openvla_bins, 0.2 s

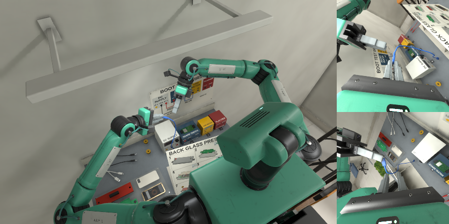R 33 -12 906, -29 89 36, 20 -31 93, 22. L -37 24 897, 66 -16 73, -17 92 36, 6. Base. Camera 1108, -5 -64 -77

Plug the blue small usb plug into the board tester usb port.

128 128 128 128 128 128 52 143 123 133 128 126 130 0 128 128 128
